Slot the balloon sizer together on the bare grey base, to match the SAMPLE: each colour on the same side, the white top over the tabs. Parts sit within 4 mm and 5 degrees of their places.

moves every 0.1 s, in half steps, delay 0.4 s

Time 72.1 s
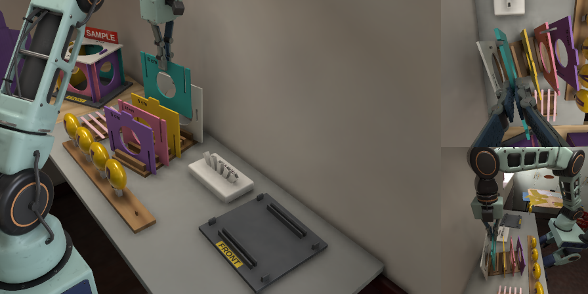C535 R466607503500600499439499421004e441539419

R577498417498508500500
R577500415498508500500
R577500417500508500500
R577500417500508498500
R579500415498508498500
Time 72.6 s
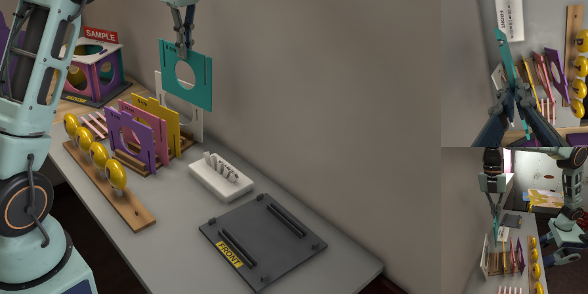C535 R484597484500600500434500425004e444532405

R577500417498508500500
R577500417500508500500
R577498415500508500500
R577498417500508498500e527504475
R579500417498508498500e531506477
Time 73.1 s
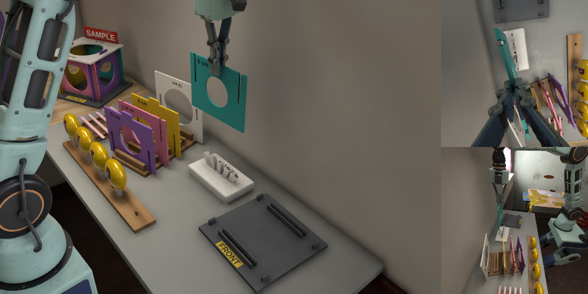C535 R505597461500600500428500430004e447529395

R579502415498508500500
R575506419500508500500
R572518422500508500500
R567532427500506498500
R554556441498506498500
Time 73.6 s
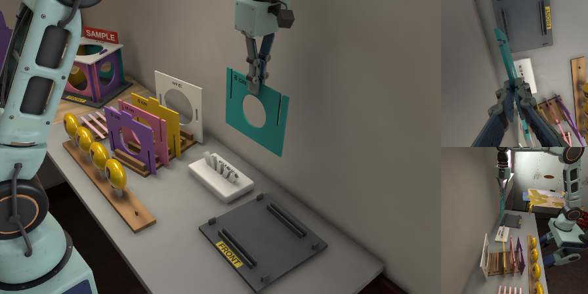C535 R526597438500600500423500436004e455530389

R538576458
R520586479500502500500
R508588491
R500584498
R500572500
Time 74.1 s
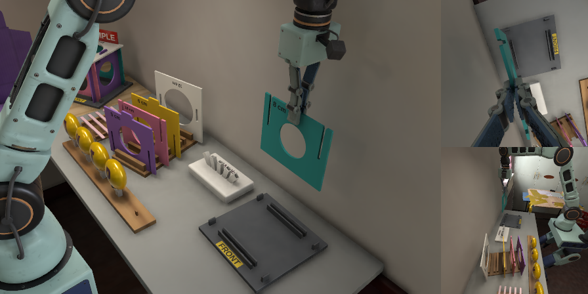C535 R543606420500600500419500441004e463534386

R500552502
R500534502
R500514500
R498504500
hold
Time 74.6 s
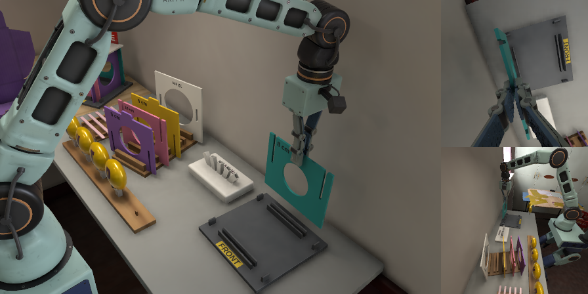C535 R545628418499600500419500441004e467536387

hold
hold
R495510503498500500500
R493520505
R493526505
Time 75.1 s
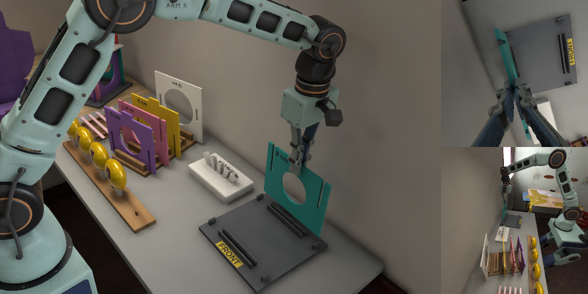C535 R545631418500600500419500441004e467536387

R495524503
R500524502
R500520500
R500520498
R500516498
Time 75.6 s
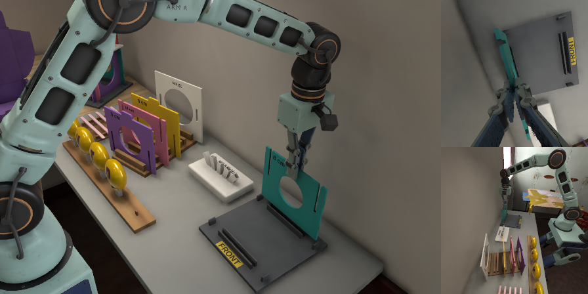C535 R543636419500600499419499441004e467537389

R500510500
hold
hold
R500502500500500500510
R500502500500500500503
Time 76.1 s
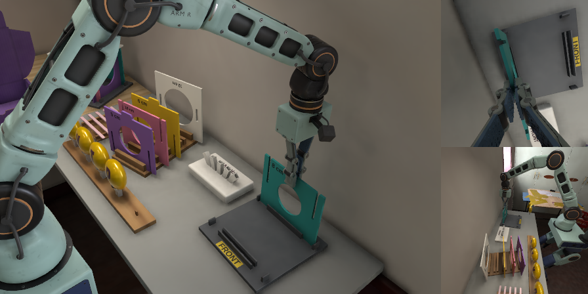C535 R544641419500600500419500441004e469538389

hold
hold
hold
hold
hold
hold
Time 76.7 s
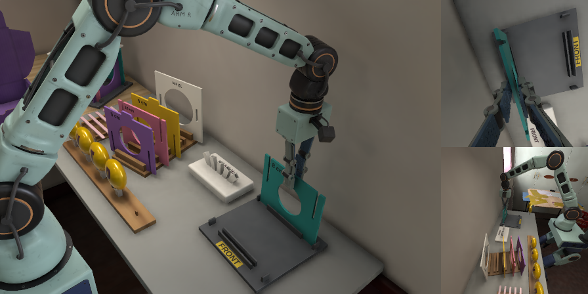C535 R544641419500600500419499441008e469538389

hold
hold
hold
hold
R500484500500500500520
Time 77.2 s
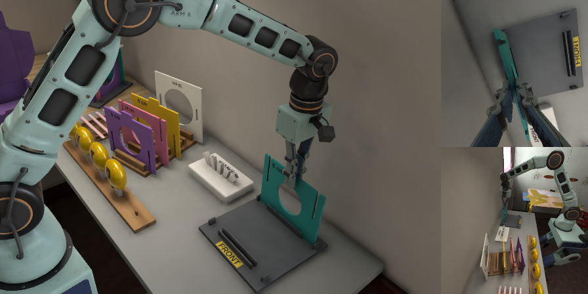C535 R544641419500600500419500441008e469538389

R500462500
R498436502
R491422506
R467424522500498500500
R439440541500494502500
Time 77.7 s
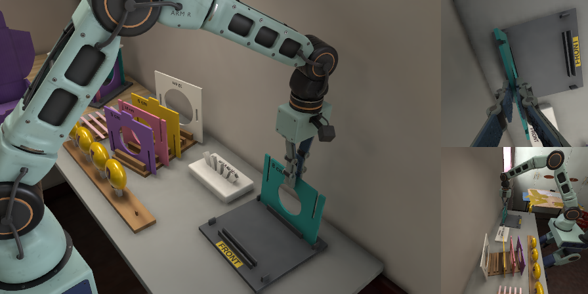C535 R544639419500600500419500441012e467537389

R420462556498492502500
R415480561498492500500
R410492564500492500500
R411498562502492502500
R408502564502492502500
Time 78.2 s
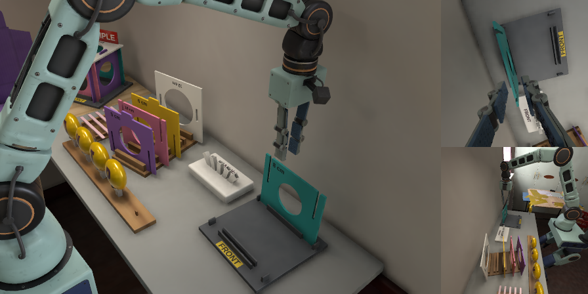C535 R534621425500600500421500439028e457531388

R411500562500492500500
R408500564500492500500
R410502564500492502500
R413502563500492502500
R410502564502492502500
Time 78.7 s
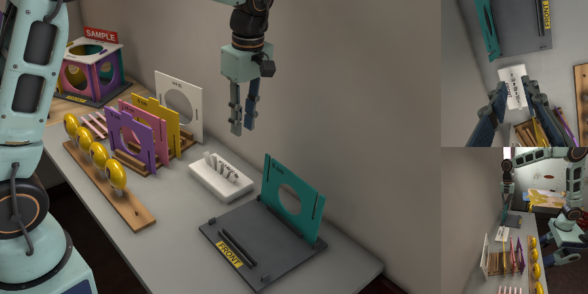C535 R510619442500600500426500433028e444526388

R408500564502492500500
R408500564502492500500e488500510
R409500562500492502500
R413502563500492502500
R411502562502492502500
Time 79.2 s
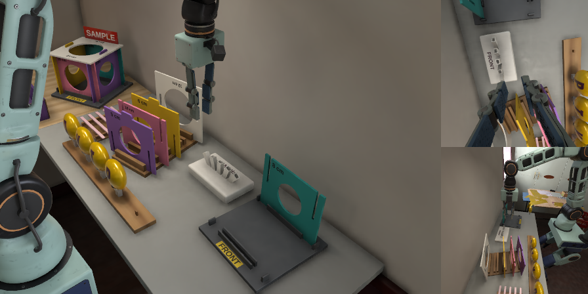C535 R486619459500600500431500428028e437525391

R413502559502494500500
R425500551502494500500
R441500542
R460500529500496502500
R474500519
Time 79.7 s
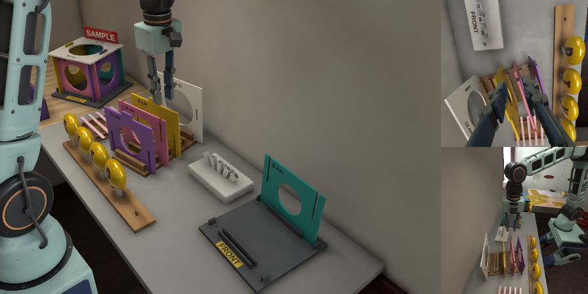C535 R462620476500600500436500423028e435526397

R488502510
R495500503502500500500
hold
hold
R502516500
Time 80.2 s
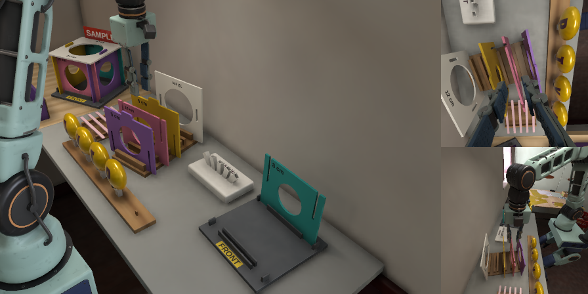C535 R450620484500600499439499421028e433528402

R502534500
R500554502498500500500
R500566502
R500568502
R500556500
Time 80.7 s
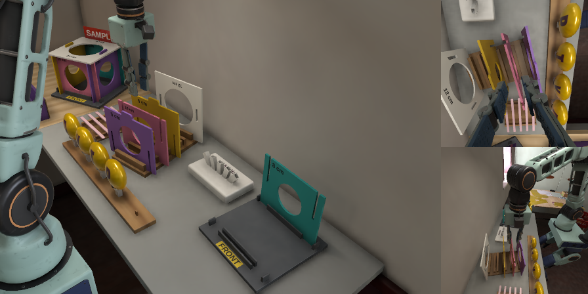C535 R449622484500600500439500421028e434528402

R500542498
R500530498500500500500
R500514498
R500504500
hold
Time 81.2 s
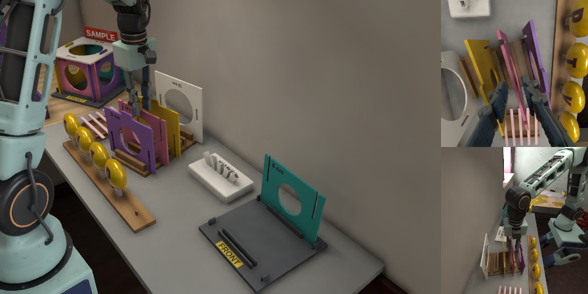C535 R449638485500600499439499421028e436531408

R500498500500500500472
hold
hold
hold
hold
hold
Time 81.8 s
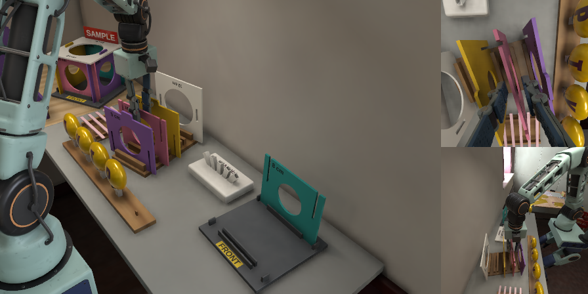C535 R449641484500600499439499421026e436531408

hold
hold
R500484500
R500462500
R500436500
R502416498
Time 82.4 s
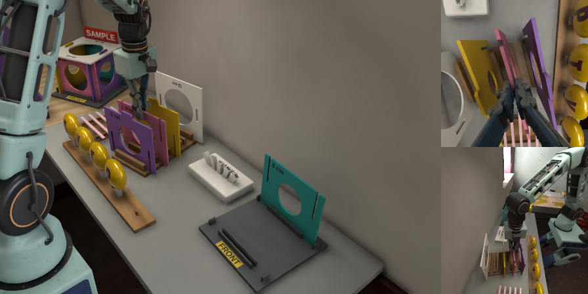C535 R449641484500600499439499421004e436531408

R505400493
R511394484
R522398470500502500500
R533408455500504500500
R544424439500506500500
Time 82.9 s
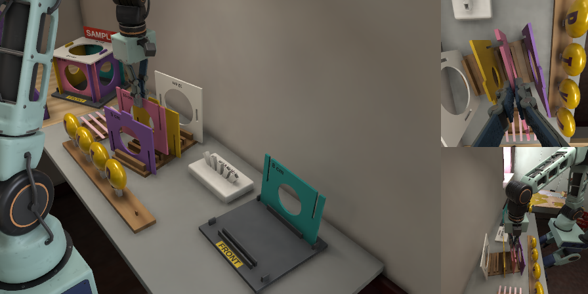C535 R450625484500600499439499421004e433528402

R552444429498508500500
R560464420498508500500
R563478414498508500500
R566490409500508500500
R566496409500508500500
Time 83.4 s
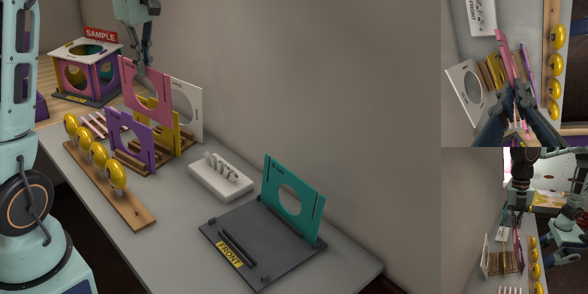C535 R458601473500600500436500423004e430523389

R564500410498510500500
R566500409498510498500
R566500409498508498500
R566500411498508500500
R566500411498508500500
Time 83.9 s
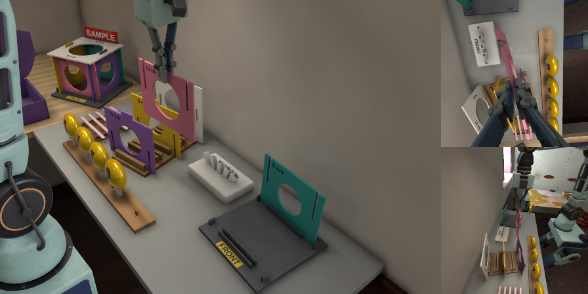C535 R475597449499600500431500428004e426520376

R566500411498510498500
R564502410498510498500
R564508412500508500500
R561520416500508500500
R556534421498508500500
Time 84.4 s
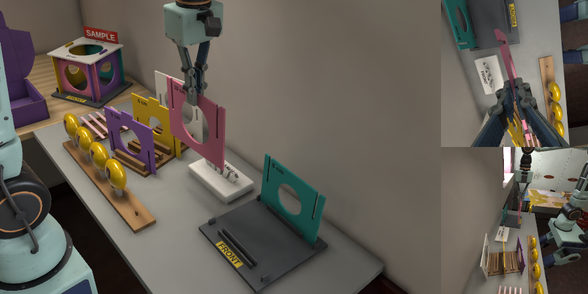C535 R493597425499600500425500434004e424519371

R547554436498506498500
R538572450498504498500
R524582468
R511586484500502500500
R503580494
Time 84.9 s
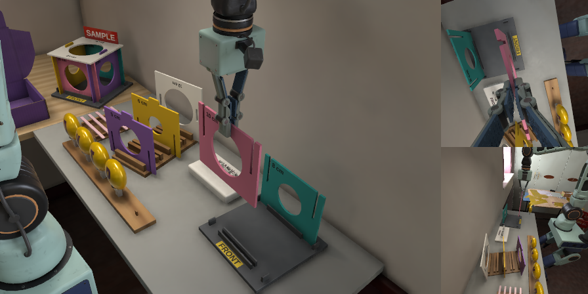C535 R509603402499600501420500440004e429520371

R500568498
R500550500
R500532502
R500516502
hold
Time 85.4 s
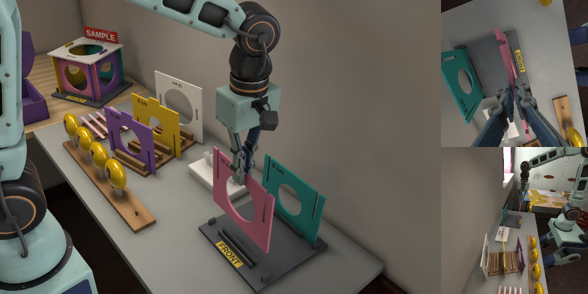C535 R513625396499600501419500442004e436521375

hold
hold
R500512500498500500500
R500524500498500502500
R498530502
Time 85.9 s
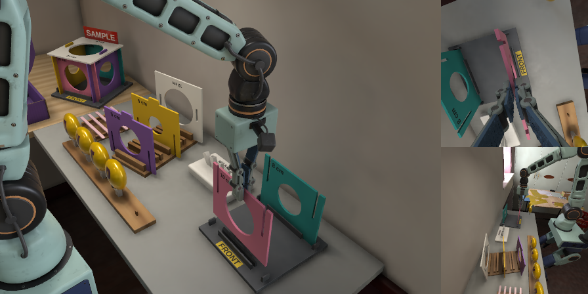C535 R513631396500600501419500442004e438522376

R500526502
R500524500
R500522500
R500520500
R498516500
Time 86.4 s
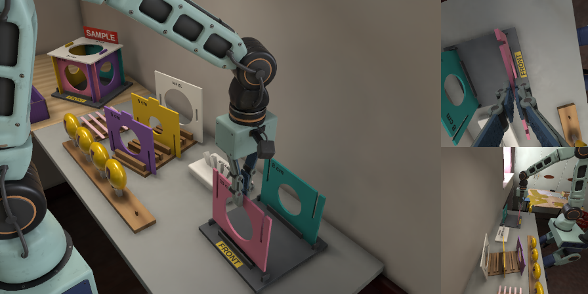C535 R513636397499600499419499442004e441523377

R500508500
R500502500
hold
hold
R500502500500500502510
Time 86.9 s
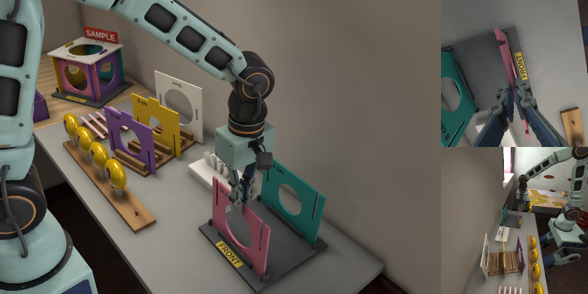C535 R513641397499600500419499442004e443523378

R500502500500500502503
hold
hold
hold
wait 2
R500482500500500500520
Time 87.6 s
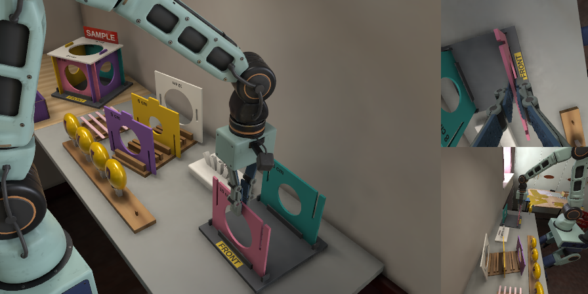C535 R513641397498600499419498442008e443524379

R500462500
R498436502
R492420509500498500500
R469426533500496500500
R446444557500494500500
R433464575500492500500
R427480582500492500500
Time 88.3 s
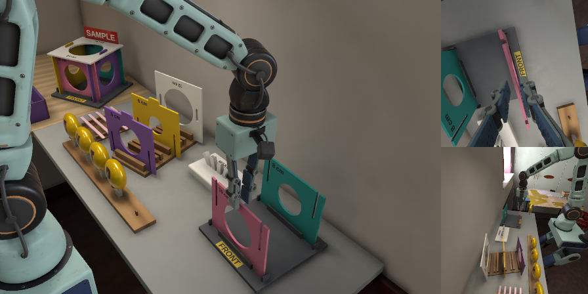C535 R513631397498600500419498441028e437522376

R425494583500492500500
R423500583500490500500
R425502581502490502500
R425502583502492502500
R425502583502492502500
